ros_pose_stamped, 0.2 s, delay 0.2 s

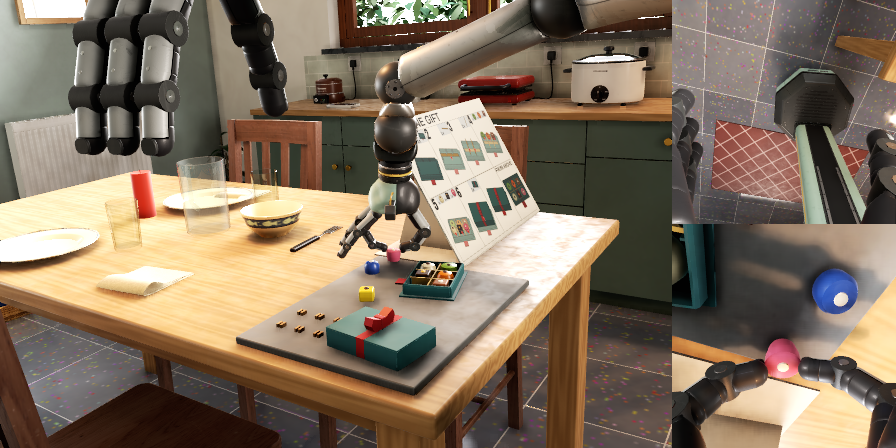R 609 -500 35, 12 -12 -99, 93 36 7, 20, tips 0 -21 129, 23 94 136, 0 18 131, -23 94 136. L 424 237 388, 0 0 -100, 0 -100 0, 126, tips 0 76 145, 23 -74 147, 0 -74 147, -23 -74 147. Base. Camera 172 562 424, 44 -85 -28, -89 -44 -7
right_pose: {position: {x: 0.6091, y: -0.5000, z: 0.0349}, orientation: {x: 0.566, y: 0.820, z: -0.017, w: 0.082}}
right_gripper: {position: 0.0204}
right_thumb: {thumb_x: 0.0000, thumb_y: -0.0205, thumb_z: 0.1290}
right_index: {index_x: 0.0230, index_y: 0.0938, index_z: 0.1359}
right_middle: {middle_x: 0.0000, middle_y: 0.0176, middle_z: 0.1306}
right_ring: {ring_x: -0.0230, ring_y: 0.0937, ring_z: 0.1360}
left_pose: {position: {x: 0.4238, y: 0.2366, z: 0.3879}, orientation: {x: -1.000, y: -0.001, z: 0.001, w: 0.000}}
left_gripper: {position: 0.1261}
left_thumb: {thumb_x: 0.0000, thumb_y: 0.0757, thumb_z: 0.1449}
left_index: {index_x: 0.0230, index_y: -0.0741, index_z: 0.1465}
left_middle: {middle_x: 0.0000, middle_y: -0.0741, middle_z: 0.1465}
left_ring: {ring_x: -0.0230, ring_y: -0.0741, ring_z: 0.1465}
base: {forward: 0.0000, left: 0.0000, turn_left: 0.000}

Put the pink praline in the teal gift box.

right_pose: {position: {x: 0.6028, y: -0.4733, z: 0.0641}, orientation: {x: 0.539, y: 0.838, z: -0.014, w: 0.082}}
right_gripper: {position: 0.0055}
right_thumb: {thumb_x: 0.0000, thumb_y: -0.0186, thumb_z: 0.1283}
right_index: {index_x: 0.0230, index_y: 0.0928, index_z: 0.1366}
right_middle: {middle_x: 0.0000, middle_y: 0.0144, middle_z: 0.1296}
right_ring: {ring_x: -0.0230, ring_y: 0.0931, ring_z: 0.1364}
left_pose: {position: {x: 0.4236, y: 0.2366, z: 0.3880}, orientation: {x: -1.000, y: -0.001, z: 0.001, w: 0.000}}
base: {forward: 0.0000, left: 0.0001, turn_left: 0.000}
